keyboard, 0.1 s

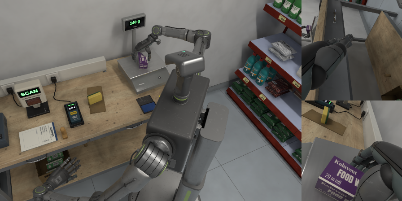R -6 1186 1427, 2 99 -14, -99 -1 -17, 84, tips 18 5 148, 25 106 150, 4 106 149, -15 107 145, -33 109 129. L -478 1451 637, -36 72 59, -79 10 -60, 36, tips 66 -123 89, 32 -171 115, 5 -183 121, -21 -173 116, -47 -146 102. Camera 2230, 4 76 65, 100 -5 0

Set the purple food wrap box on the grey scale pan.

R> r7
